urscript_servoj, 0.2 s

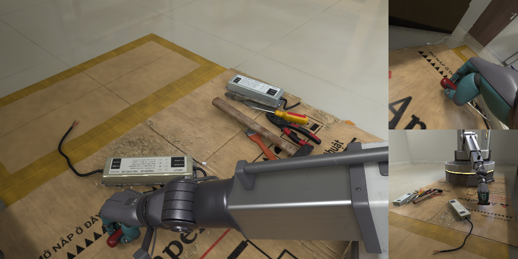R joints -27 62 131 -22 -14 32, 669 311 53, 18 13 -98, 95 25 20, 16, tips 17 29 122, 20 60 122, 3 59 123, -12 58 119, -28 56 107. Torso joints 10. Camera 325 434 655, 51 -53 -68, -72 -69 0
servoj([-0.4677, 1.0843, 0.131, -0.3863, -0.2526, 0.5574])
rq_move(212)
set_thumb([0.017, 0.029, 0.122])
set_index([0.020, 0.060, 0.122])
set_middle([0.003, 0.059, 0.123])
set_ring([-0.012, 0.058, 0.119])
set_little([-0.028, 0.056, 0.107])
set_torso([0.010])

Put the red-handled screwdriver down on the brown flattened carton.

servoj([-0.4300, 1.0754, 0.116, 0.1519, -0.1794, 0.0183])
rq_move(252)
set_thumb([0.020, 0.073, 0.096])
set_index([0.020, 0.032, 0.110])
set_middle([0.005, 0.045, 0.116])
set_ring([-0.012, 0.054, 0.118])
set_little([-0.028, 0.056, 0.108])
